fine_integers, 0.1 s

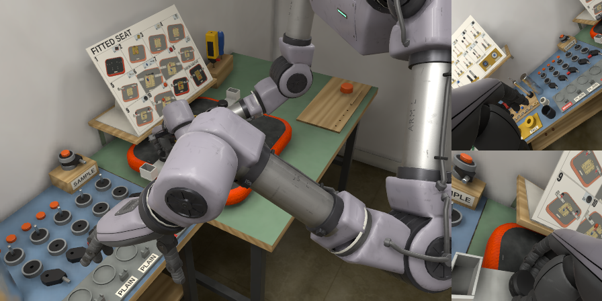R 419 -323 78, 0 1 -100, 35 -94 -1, 31, tips 15 23 124, 23 70 125, 5 68 125, -12 42 56, -28 40 51. L 475 325 405, 6 7 -100, -74 67 0, 96, tips 15 12 123, 26 -105 124, 5 -106 125, -16 -106 122, -40 -102 103. Base. Camera 427 719 893, -15 -77 -62, -98 21 -3
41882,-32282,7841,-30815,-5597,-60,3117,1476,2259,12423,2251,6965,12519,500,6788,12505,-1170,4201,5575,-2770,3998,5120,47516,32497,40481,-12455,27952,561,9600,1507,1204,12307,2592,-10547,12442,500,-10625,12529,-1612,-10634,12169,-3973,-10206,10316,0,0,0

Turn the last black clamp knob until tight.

41820,-32311,7750,-31321,2289,-8,1636,1821,5338,11411,2151,5268,12026,500,5350,11975,-1157,4205,5567,-2749,4006,5113,47484,32461,40458,-12459,27967,548,9600,1500,1194,12310,2591,-10540,12445,500,-10616,12531,-1612,-10632,12169,-3972,-10201,10319,5,3,1
